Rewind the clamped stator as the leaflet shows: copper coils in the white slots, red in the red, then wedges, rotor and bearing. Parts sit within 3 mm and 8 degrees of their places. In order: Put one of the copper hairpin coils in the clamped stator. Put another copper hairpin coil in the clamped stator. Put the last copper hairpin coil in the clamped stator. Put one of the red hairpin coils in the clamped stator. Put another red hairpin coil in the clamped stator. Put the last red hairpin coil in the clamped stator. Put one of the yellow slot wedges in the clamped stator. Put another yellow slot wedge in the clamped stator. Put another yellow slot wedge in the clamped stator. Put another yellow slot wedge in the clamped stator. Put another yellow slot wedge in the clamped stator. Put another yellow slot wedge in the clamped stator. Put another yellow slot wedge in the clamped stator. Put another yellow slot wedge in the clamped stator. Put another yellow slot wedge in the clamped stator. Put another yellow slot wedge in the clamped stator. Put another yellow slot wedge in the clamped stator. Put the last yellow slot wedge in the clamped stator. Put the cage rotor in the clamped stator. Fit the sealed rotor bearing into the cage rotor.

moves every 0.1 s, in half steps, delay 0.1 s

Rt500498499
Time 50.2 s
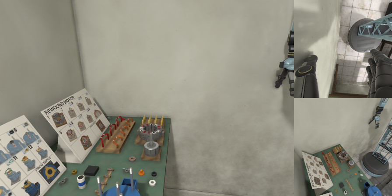C518 R698572490500600500490500400152t500408676i530590678m500590678r470590678e683393459

R493498498t500503500i500497500m500497500r500497500
R480494496t500506500i500493500m500493500r500493500
R462488491500496500500t500510500i500490500m500490500r500490500e461490484
R445484488500490500500t500510499i500489499m500489499r500489499
R431480487500482500500t500509499i500490499m500490499r500490499
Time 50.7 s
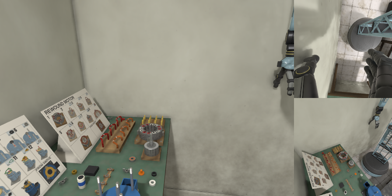C518 R693570489500600500492500400142t500416677i530581679m500581679r470581679e679392457

R417478484500458500500t500508500i500490500m500490500r500490500
R402478482499434499500t500507500i500490500m500490500r500490500
R393476481497418500500t500507500i500489500m500489500r500489500
R389478480497410500500t500507499i500488500m500488500r500488500
R392478480499406501500t500508499i500489500m500489500r500489500e471484459
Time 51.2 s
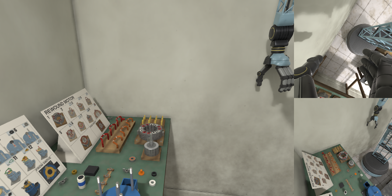C518 R666564484501600499551498414112t500428676i530563678m500563678r470563678e662386445

R391478478499406501500t500508499i500495500m500495500r500495500e478486464
R392476480499406499500t500509500i500496500m500496500r500496500e479488465
R392478480499406499500t500509500e477492469
R390478481499406501500t500501501i500497500m500497500r500497500e481494474
R391478478499408501500t500508501i500493500m500493500r500493500e484496479
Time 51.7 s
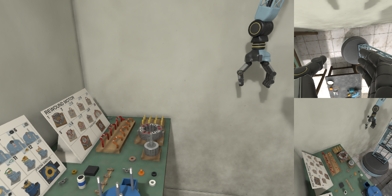C518 R637558478503600500599497485095t500438676i530556678m500556678r470556678e655383435

R391478478500408500500t500501500i500499500m500499500r500499500e485496484
R391478478500408500500t500504499
R392478480500406500500t500502499
R393478478500406500500
R392478480499408501500
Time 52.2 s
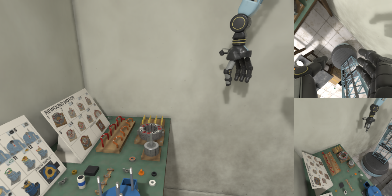C518 R611552474504600503580495560089t500442676i530555678m500555678r470555678e651383432

R392478480499408501500e488508514
R393478478500406500500e488510519
R393478478500406500500e485512522
R393480478501408501500e482516525
R393480481500408503500
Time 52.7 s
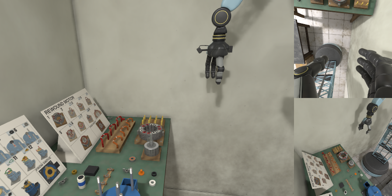C518 R582547468501600505506495600089t500443676i530555678m500555678r470555678e646385435

R393478481500406503500
R393478481501406501500
R392478480501406501500e477530549
R393478478500408503500e476536554
R399480481500412503500e475540556
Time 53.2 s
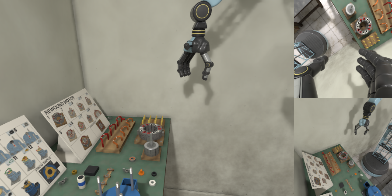C518 R551540462496600504422494562089t500443676i530555678m500555678r470555678e639394447

R406482483500418503500
R428486487500438503500
R455492492499462501500
R480496496500482500500
hold
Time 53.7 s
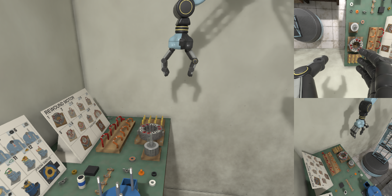C518 R535537460494600501402494519089t500443676i530555678m500555678r470555678e634401456

hold
hold
hold
B506500500
R500498500 B517500500
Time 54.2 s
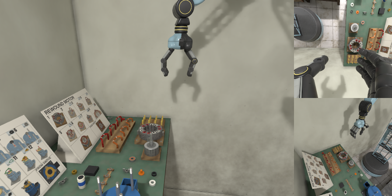C518 R535537459494600501402494518089t500443676i530555678m500555678r470555678e634401456

B530500500
R494504500500500500500 B541500500
B550500500
R500500500 B558500500
B563500500
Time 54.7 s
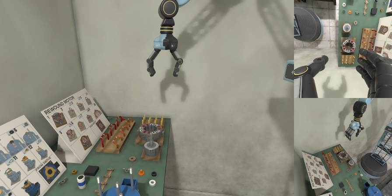C518 R515537461493600501402493518089t500443676i530555678m500555678r470555678e617401458

B566500500
B567500500
B565500500
B560500500
B553500500
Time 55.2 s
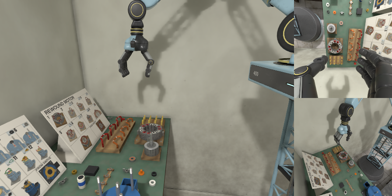C518 R480537465493600501402493518089t500443676i530555678m500555678r470555678e583401461

B544500500
B534500500
B522500500
hold
hold
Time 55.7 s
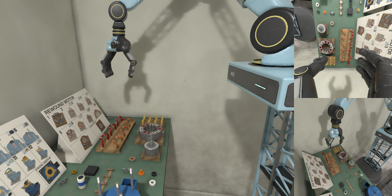C518 R462537467494600501402494518089t500443676i530555678m500555678r470555678e561401463

hold
R500504500 B500500500
R497516500e500516500
R500528500e500532500
R501542499e500542500
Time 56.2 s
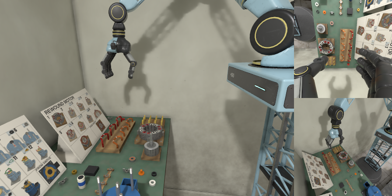C518 R462539467493600501402493518089t500443676i530555678m500555678r470555678e561402464

R500552500e496546501
R500554500e496548501
R500548500e497546500
R500544500e500544500
R500542500e500544500
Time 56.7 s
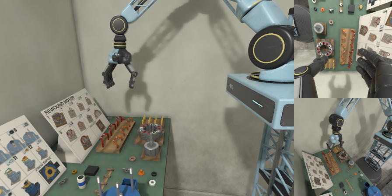C518 R462553467493600501402493518089t500443676i530555678m500555678r470555678e561417464

R500542500e500542500
R500540500e500540500
R500538500e500540500
R500532500e504538499
R500518500e506526497
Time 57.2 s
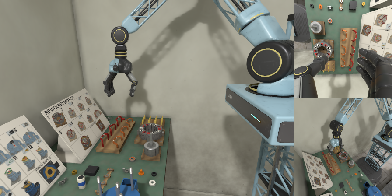C518 R462564467493600501402493518089t500443676i530555678m500555678r470555678e561427464

hold
hold
hold
hold
Rt500501500i500499500m500499500r500499500
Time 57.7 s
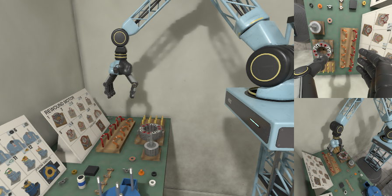C518 R462564467493600501402493518089t500443676i530555678m500555678r470555678e561429463

R501506510t500504500i500496500m500496500r500496500
R500518527500500503500t500508500i500493500m500493500r500493500
R499536555500500506500t500511500i500490500m500490500r500490500
R498552581501500507500t500512500i500489500m500489500r500489500
R498564599502500509500t500512500i500488500m500488500r500488500e500544557
R498568602502498511500t500512500i500488500m500488500r500488500e504550561
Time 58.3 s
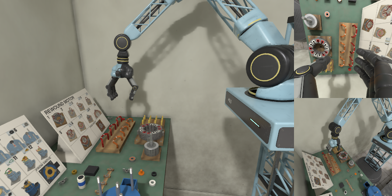C518 R462573480490599502402490518067t500454676i530544678m500544678r470544678e561436473

R498568605502498511500t500512500i500488500m500488500r500488500e506554563
R497568603502500511500t500512500i500488500m500488500r500488500e506556560
R497566598502500511500t500512500i500488500m500488500r500488500e505556555
R499562585504500510500t500512500i500489500m500489500r500489500e504552548
R500554557504500507500t500503500i500499500m500499500r500499500
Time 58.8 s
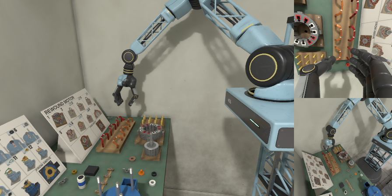C518 R461591507481598502403481517033t500470676i530527678m500527678r470527678e562451488

R500548530t500510497i500495498m500495498r500495498
R498542510t500501500i500498500m500498500r500498500
R499538501t500501500i500499500m500499500r500499500
R500536500501500501500t500507498i500497499m500497499r500497499
R501538499t500499501i500500501m500500501r500500501
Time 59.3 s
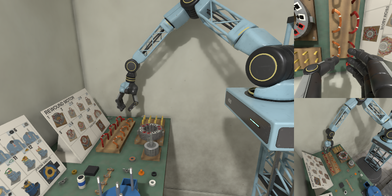C518 R461603513479598503404478516023t500476675i530522678m500522678r470522678e559458492

R500538500t500501500i500499500m500499500r500499500
R500538500t500504499i500497500m500497500r500497500
R500536500t500499501i500499500m500499500r500499500
R501534499t500504499i500498499m500498499r500498499
R500526500t500497502i500501501m500501501r500501501e494516508
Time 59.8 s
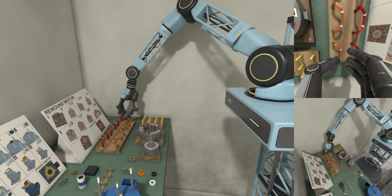C518 R461612513478598504404478517017t500480674i530520678m500520678r470520678e555462493

R500514500t500498501
R500506500i500501501m500501501r500501501
hold
hold
R501500499
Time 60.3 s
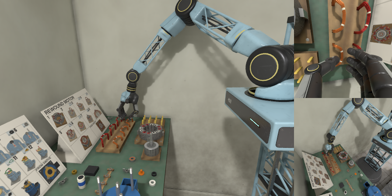C518 R461616513478598504404478517020t500478676i530521678m500521678r470521678e554465494

hold
hold
R500504500
R500512500
R497520500
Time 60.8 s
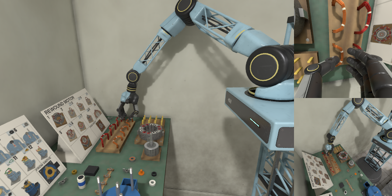C518 R461616513478598504404478517020t500478676i530521678m500521678r470521678e554465494

R497524500t500501500i500498500m500498500r500498500
R499522499t500505500i500494500m500494500r500494500
R499516499
R500508500t500505500i500494500m500494500r500494500
R500504500t500505500i500494500m500494500r500494500
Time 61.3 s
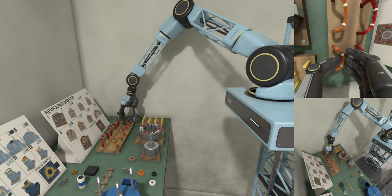C518 R460621512478598504404478516011t500481676i530516678m500516678r470516678e552468495

Rt500505500i500494500m500494500r500494500
Rt500505500i500494499m500499499r500494499
Rt500501499i500499499m500497498r500499499
Rt500505498i500498499m500494498r500498499
Rt500509496i500497498m500491497r500496498
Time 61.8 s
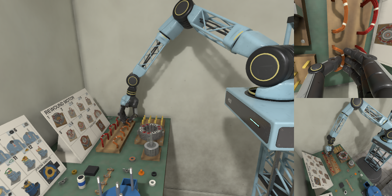C518 R460622512478598504404478517006t500485676i530510678m500514679r470510678e551468495

Rt500511495i500496498
R500496500i500495498m500491497r500495498
R500484500
R500468500
R501440499
R504420496500504500500
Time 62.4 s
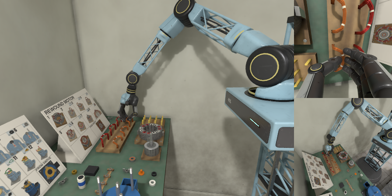C518 R460615512478597504404478517004t500486675i530508677m500513679r470508677e554464494

R522420483501516501500e528430466
R538438468501530501500e515422445
R553466454500540500500e491420425
R559486446500546500500e470424408
R563498445501550501500e462434405
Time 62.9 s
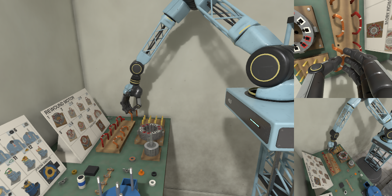C518 R471602504479597511413476542004t500486675i530508677m500513679r470508677e554444477

R563498448501548501500e464446411
R562498449501546499500e467456416
R557502453501544499500e467466422
R551510456501540499500e466478431
R541514465501532499500e467490446
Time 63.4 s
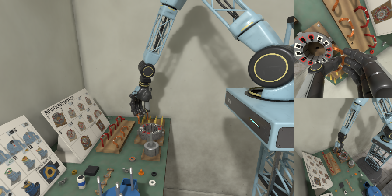C518 R487603491484597520438475574004t500486675i530508677m500513679r470508677e545433456

R523514481501518499500e473500468
R507512493499508499500e484504488
R501508499499502499500e493506498
R500502500e499502501
Re501500501
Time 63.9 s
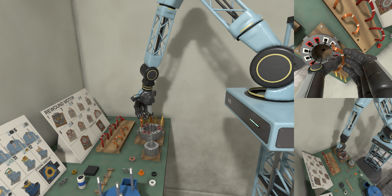C518 R490605488486597521444475579004t500486675i530508677m500513679r470508677e541433451

hold
hold
R500502500
R499504499
R497508500
R499510499
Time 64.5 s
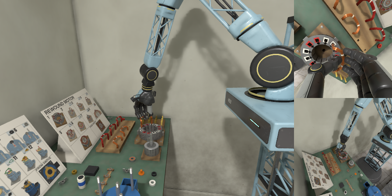C518 R490606488486597521444475579004t500486675i530508677m500513679r470508677e540434451

R500510500
R500510500
R501512501t500510496i500497499m500490496
R501512499
R500512497
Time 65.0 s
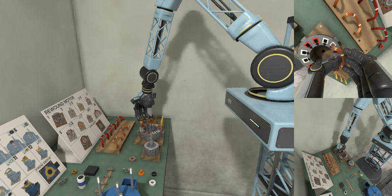C518 R490609488486597521444475579004t500486675i530508677m500513679r470508677e538435450

R500510500
R500510500
R500510500
R500512500
R500512500
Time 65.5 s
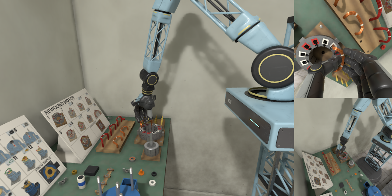C518 R490612488486597521444475579004t500486675i530508677m500513679r470508677e533438448

R500512500
R500508500t500505498i500498499m500495498r500498499
Rt500501500i500499500m500499500r500499500
Rt500499500i500501500m500501500r500501500
hold
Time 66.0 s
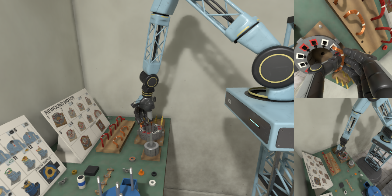C518 R490614488486597521444475579006t500484676i530509677m500514679r470509678e531439447

Rt500499500i500502500m500501500r500502500
Ri500502500m500501500
Rt500495499i500506500m500505499r500505500
Rt500493499i500509500m500507499r500510500
Rt500494500i500509501m500505500
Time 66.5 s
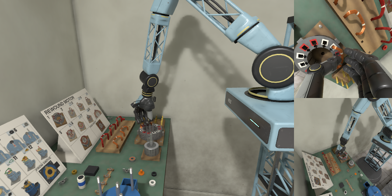C518 R490614488486597521444475579014t500481675i530514677m500518678r470514677e531439447

Rm500503500
hold
hold
Ri500501500
hold
Rt500498501
R500500500
hold
hold
Rt500498501
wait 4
R499486499
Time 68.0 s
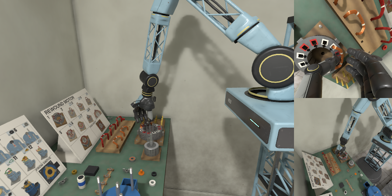C518 R490614488486597521444475579020t500478676i530520678m500521678r470520678e531439448

R495472494500496500500t500497501
R475462479500486500500t500499500
R454464458499474499500t500501500
R429478437499460499500
R414494424497450500500
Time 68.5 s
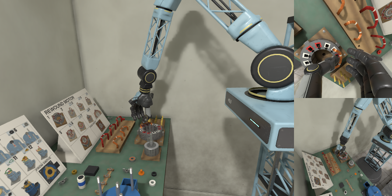C518 R484607484485597519436475573022t500476676i530521678m500521678r470520678e538435450

R405504416497444500500
R405506417499444499500e490536545
R409508418497446500500e485544546
R414512427497452500500e478548542
R435524443497464500500
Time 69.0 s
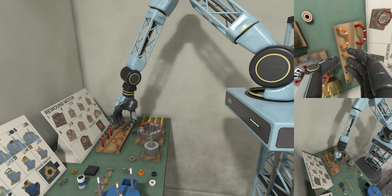C518 R458608460479597508408477531020t500477676i530521678m500521678r470520678e535445461

R458536463499476501500
R481536482499488501500
R495526494
R501512501
hold
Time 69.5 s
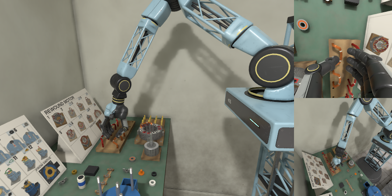C518 R450615453478598504404478517020t500477676i530521678m500521678r470520678e529452463

hold
hold
R500506500
R500514500
R500522500
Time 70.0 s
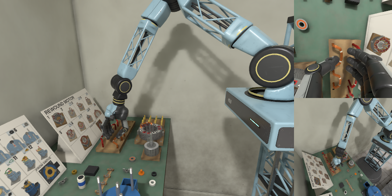C518 R450616453478597504404478517020t500477676i530521678m500521678r470520678e529452462

R499526501t500503500i500498500m500498500r500499501
R499522501t500506500i500495500m500495500r500496501
R500516500i500495500m500495500
R500508500501498501500t500506500i500495500m500495500r500494500
R500504500t500506500i500494500m500495500r500494500
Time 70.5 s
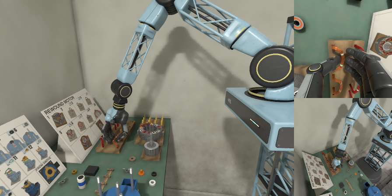C518 R450621454478597504404478517011t500482676i530516678m500517678r470517679e525455461

R500500500500500500500t500503500i500495500m500495500r500494500
R500500500t500501500i500494500m500494500r500494500
Rt500500499i500494500m500499500r500494500
Rt500506498i500499499m500498499r500498499
Rt500510496i500498498m500496498r500498498
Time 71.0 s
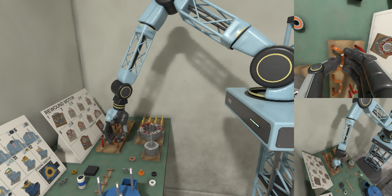C518 R450622454478597504404477516006t500484676i530509678m500513679r470508678e524455461

Rt500514494i500497497m500493497r500497497
R500498500r500496498
R500484500e514494509
R500466500m500492497
R500438500
R504418502500496500500
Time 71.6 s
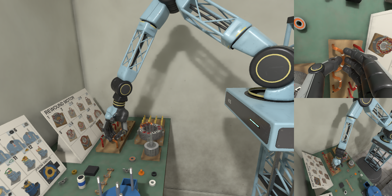C518 R450615454478597504404477516004t500486676i530509677m500513679r470508677e529451462

R522418504500480500500
R541434509500464500500e587474559
R555462512500452500500
R563486513499446499500
R566500513499442499500
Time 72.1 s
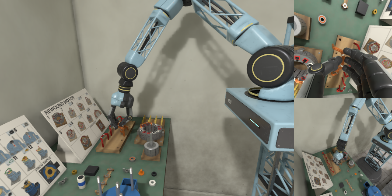C518 R461601455477597498404477484004t500486676i530509677m500513679r470508677e549445475

R567502514497440500500
R569500516499438501500e591542590
R570500514499438501500e592548586
R571502516497436500500e591552579
R574504513499434499500e590558572
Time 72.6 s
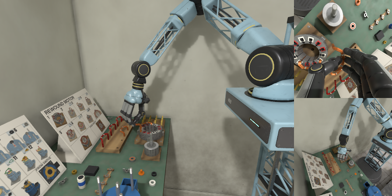C518 R479600459482597485428476435004t500486676i530509677m500513679r470508677e572455496

R572508513500436500500e581558562
R559516511497448500500e560550548
R539520507497464500500e531542531
R518520502499482499500e511526517
R504514499t500511496m500491496e497512506
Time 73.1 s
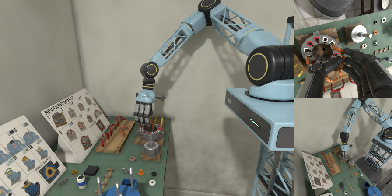C518 R492604461489597478460475412004t500486676i530509677m500513679r470508677e586466506

Re492504500
R500500500
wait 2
R500500500
R499502501
R500506503
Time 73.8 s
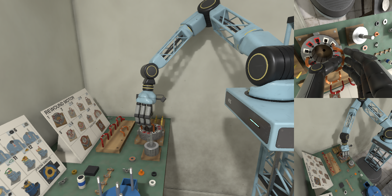C518 R492605461489597478459476412004t500486676i530509677m500513678r470508677e585466506

R500508500
R500510500
R500512500
R500512500
R500510500
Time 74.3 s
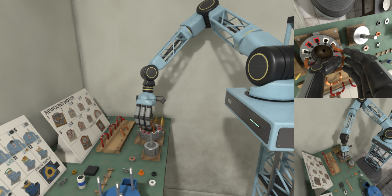C518 R492607461489597478459476412004t500486676i530509677m500513678r470508677e584467507

R501510499
R501512499
R500512500
R500510500e500510506
R500510500
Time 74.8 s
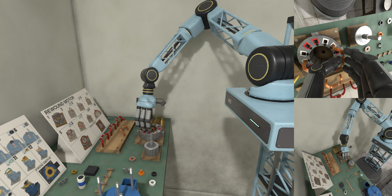C518 R492610461489597478459476412004t500486676i530509677m500513678r470508677e583469507

R500512500
R500512500
R500510500
R500508500t500506498i500498500m500495498r500499500
Rt500500499i500499500m500499500r500499500
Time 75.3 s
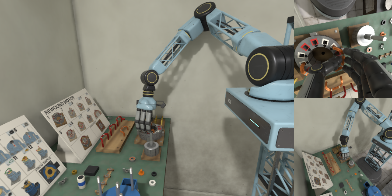C518 R492614462489597478459476412004t500486676i530509677m500513678r470508677e582471508

Rt500499500i500501500m500501500r500501500
hold
Rt500499500i500502500m500501500r500501500
Rm500501500r500502500
Rt500495500i500505500m500505500r500505500
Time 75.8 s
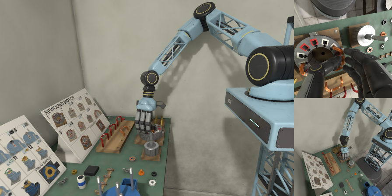C518 R492614461489597478459476412007t500485676i530510677m500515679r470510678e581471508

Rt500491500i500509501m500507500r500510500
Rt500490499m500505499
Rt500491499
Rt500493500i500503500
Rt500495501
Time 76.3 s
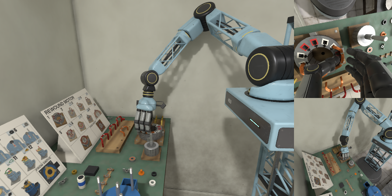C518 R492614461489597478459476412020t500477675i530519678m500521678r470519678e581471508

hold
hold
R500488500t500497502
R494474503500506500500t500498502
R478464512500524500500t500502501
R459464524500542500500t500504500
